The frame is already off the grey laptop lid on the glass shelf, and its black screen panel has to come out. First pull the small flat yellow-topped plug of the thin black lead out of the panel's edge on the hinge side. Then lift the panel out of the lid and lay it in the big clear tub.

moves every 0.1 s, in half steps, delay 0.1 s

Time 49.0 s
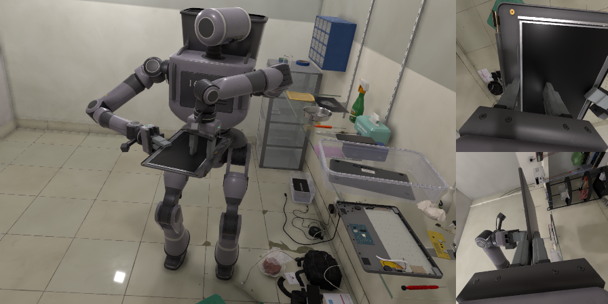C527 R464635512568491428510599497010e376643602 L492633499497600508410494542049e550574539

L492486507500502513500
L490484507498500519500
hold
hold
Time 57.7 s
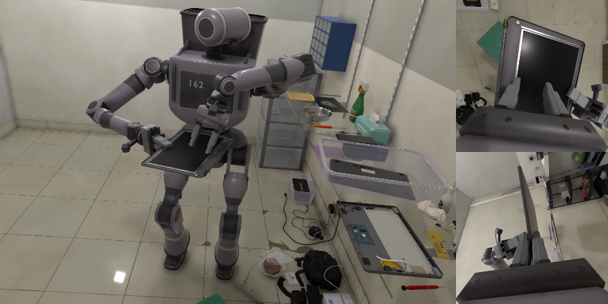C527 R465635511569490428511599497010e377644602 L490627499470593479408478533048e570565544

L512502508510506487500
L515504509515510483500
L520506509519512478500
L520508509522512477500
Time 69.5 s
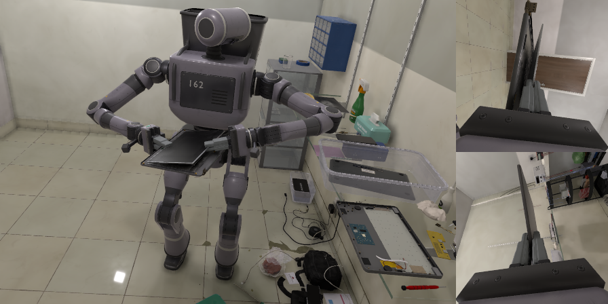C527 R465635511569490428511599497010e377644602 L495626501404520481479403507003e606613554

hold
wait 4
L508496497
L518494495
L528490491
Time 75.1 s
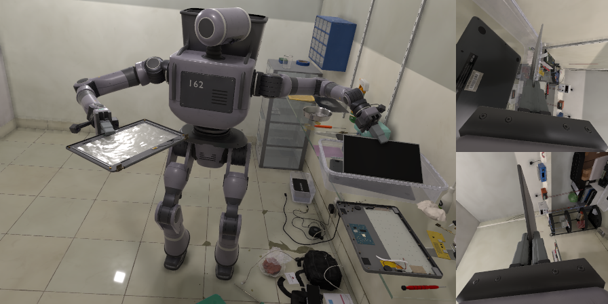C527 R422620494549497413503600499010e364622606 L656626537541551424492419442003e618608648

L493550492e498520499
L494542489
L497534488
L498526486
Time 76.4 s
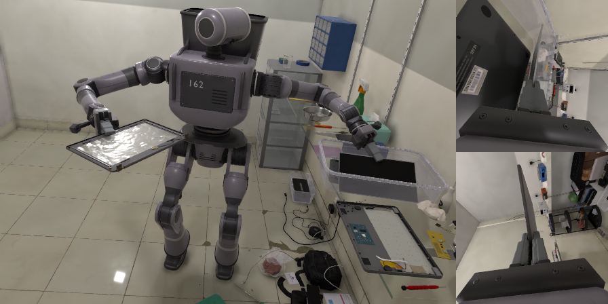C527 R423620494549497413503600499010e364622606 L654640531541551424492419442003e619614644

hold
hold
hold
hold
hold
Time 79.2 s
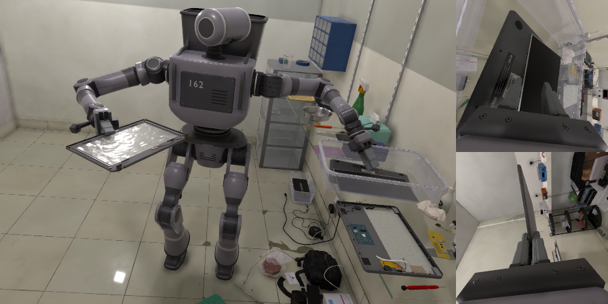C527 R423620494549497413503600499010e364622606 L656652540543568440490438422042e620608644

hold
L500500500
hold
L500496500500500500512
L500482500
L500464500
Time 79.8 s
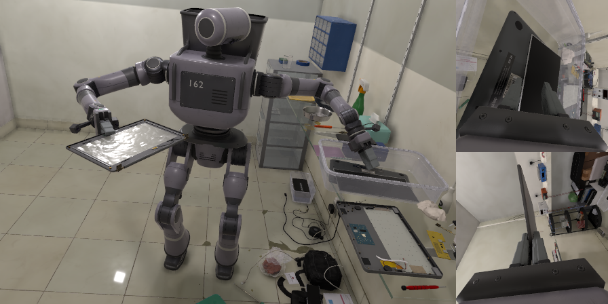C527 R423620494549497413503600499010e364622606 L656652540543568440490438422042e620608644

L500448500
L500438500
L500428500
L496418498500502500500e504490497
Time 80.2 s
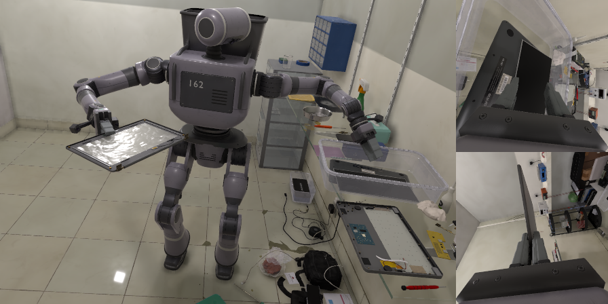C527 R422620494549497413503600499010e364622606 L656640540543568440490438422054e621605644

L479412488499506502500e508492488
L460416477499512506500e513492477
L434434462499522513500e516492466
L414458453500528515500e519498460
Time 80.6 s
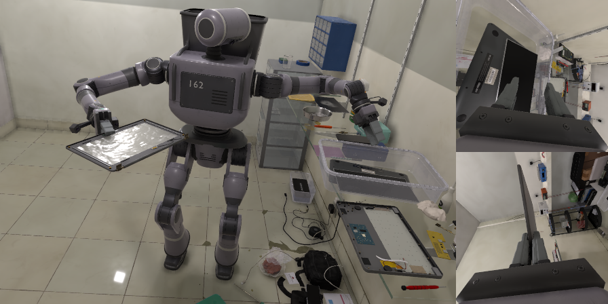C527 R422620494549497413503600499010e363622606 L650623537537569438487437423054e622603642

L402478445499532517500
L398494444499532517500
L396504445496532518500
L395510446496534518500
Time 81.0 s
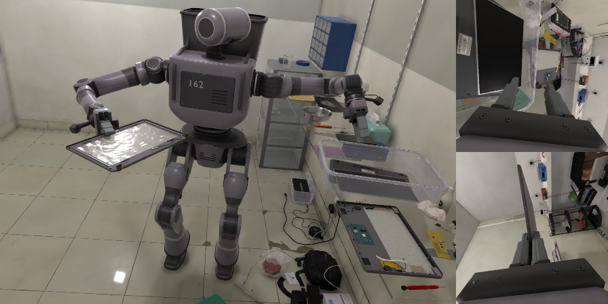C527 R423620494549497413503600499010e364622606 L629619526513572431478435428054e626602633

L393512450498534519500e513504449
L392512452498534519500e513504449
L390510457496532518500e509500447
L390510462496532518500e507498446
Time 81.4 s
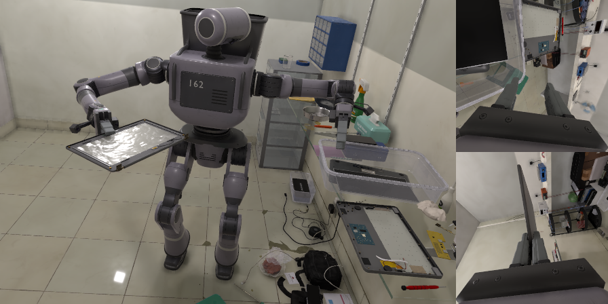C527 R423620494549497413503600499010e364622606 L606621515486570430470430435054e629603623

L387508467496534518500
L387510472496534518500
L387510478497532516500
L385508482497532516500
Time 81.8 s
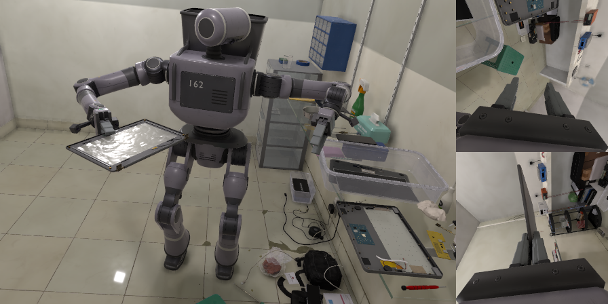C527 R423620494549497413503600499010e364622606 L583623508462565434465424445054e630602611

L385506486496532518500
L384506492494530517500
L384504497494530517500
L385504501494530517500
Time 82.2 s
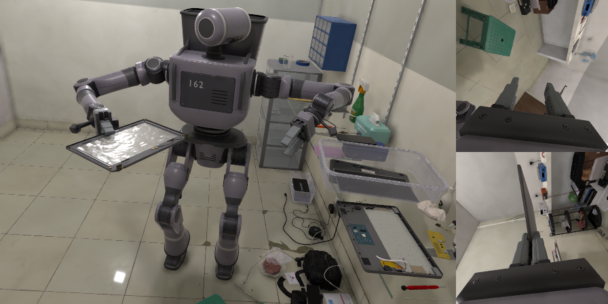C527 R423620494549497413503600499010e364622606 L558625506441557444463418456054e629600599

L386500504492528518500
L386498508489528519500
L384494512488528521500e480502433
L385490515487526523500e475504431
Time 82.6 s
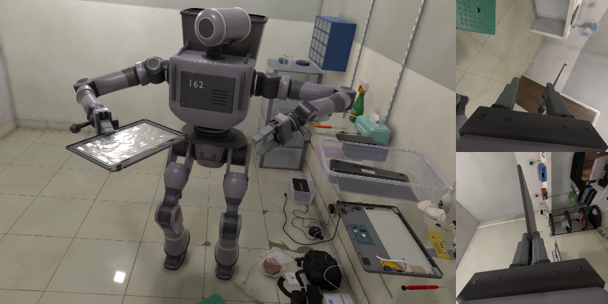C527 R422620494549497413503600499010e364622606 L537625506425547453466412467054e627600585

L388488518486524525500e471508434
L388484523484522525500
L392482524483520527500
L392480527483520527500
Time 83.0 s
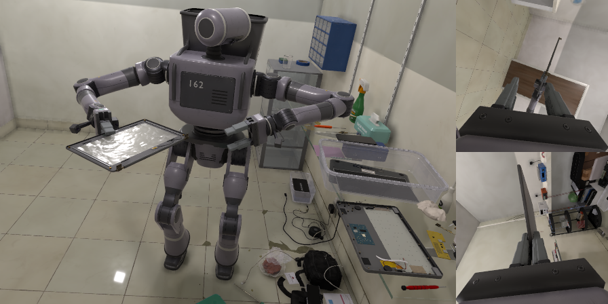C527 R423620494549497413503600499010e364622606 L509622511410526466479404484054e620602571

L394482523483518527500
L394482519484518525500
L401488509487514518500
L410494498490510513500
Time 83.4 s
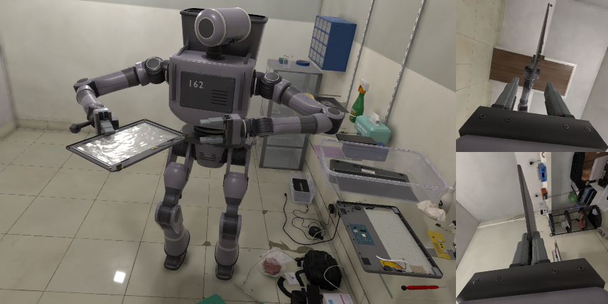C527 R423620494549497413503600499010e363622606 L487619515403505476496400497054e609615558

L424500487
L438506478
L451502473
L461502475
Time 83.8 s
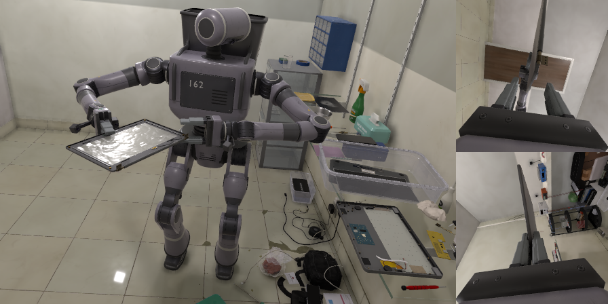C527 R422620494549497413503600499010e363622606 L472619512402500479500400500054e595621548

L472502480
L478502485
L488500492
hold
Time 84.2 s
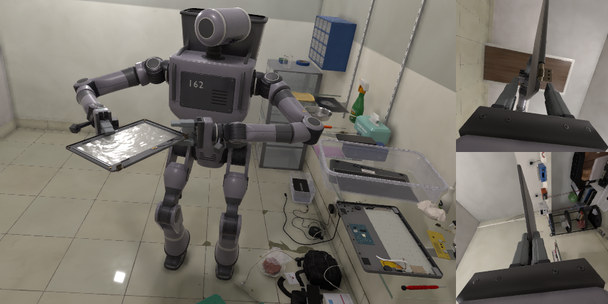C527 R422620494549497413503600499010e363622606 L466619508402501479499400500054e588621544

hold
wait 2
L500498500499500502460
L500498500499500502460
L500500500500500500460
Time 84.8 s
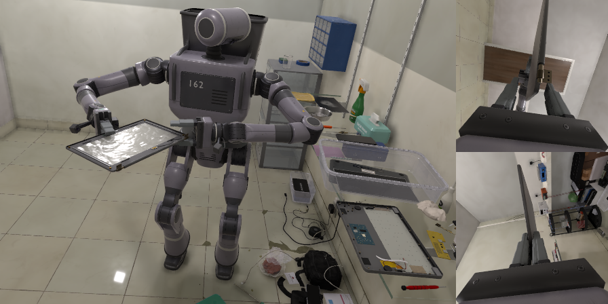C527 R422620494549497413503600499010e363622606 L466619508402500479500400500054e587621544

hold
L502500501500500500464
hold
L500500500
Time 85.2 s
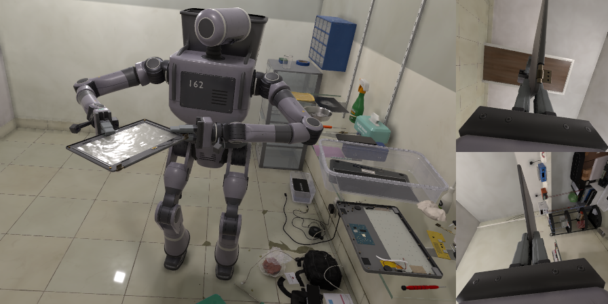C527 R423620494549497413503600499010e364622606 L466619508402500479500400500014e587621544

hold
hold
hold
hold
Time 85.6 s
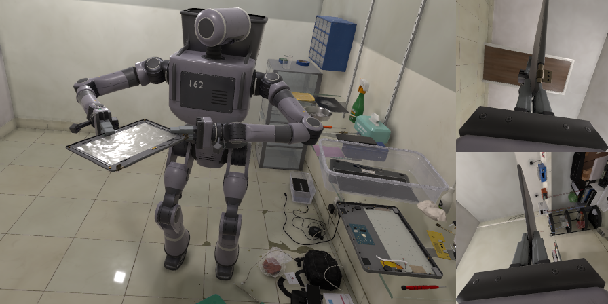C527 R422620494549497413503600498010e363622606 L466619508402500479500400500010e587621544

hold
hold
L500498500
L500496500
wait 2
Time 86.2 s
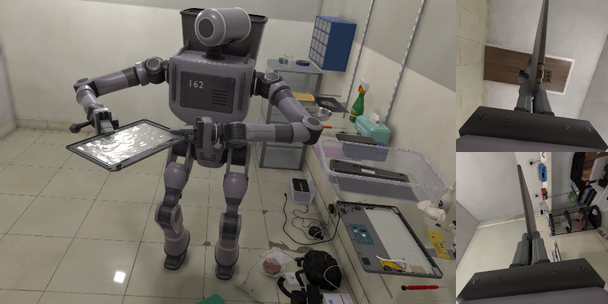C527 R422620494549497413503600498010e363622606 L466619508402501479499400500010e587621544

hold
R500500500500500500540
hold
hold
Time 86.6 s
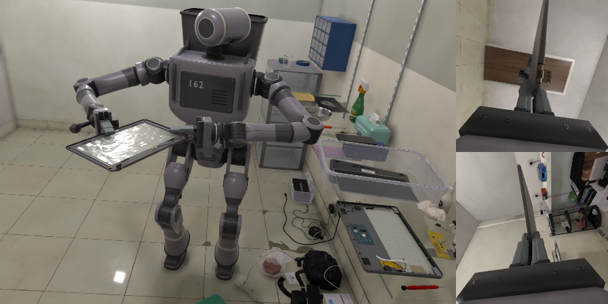C527 R422620494549497413503600499010e363622606 L466619508402501479499400500010e587621544

hold
hold
L499498502499500502500
L499498502
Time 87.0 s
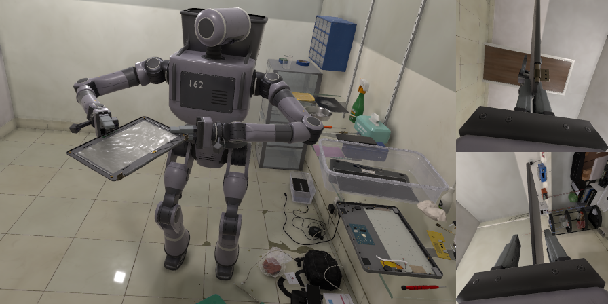C527 R422620494549497413503600499050e363622606 L466619507402501479499400500010e587621544

hold
hold
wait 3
R502502501
hold
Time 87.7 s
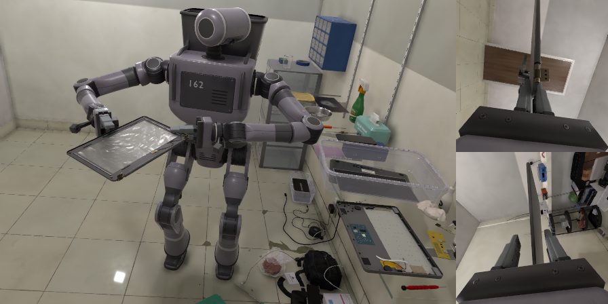C527 R422620494549497413503600498050e364622606 L466619508402501479499400499010e587621544

R500500500
hold
R498498504 L501498498
R489500519 L505498494497496501500
R479502536 L510498487497492501500
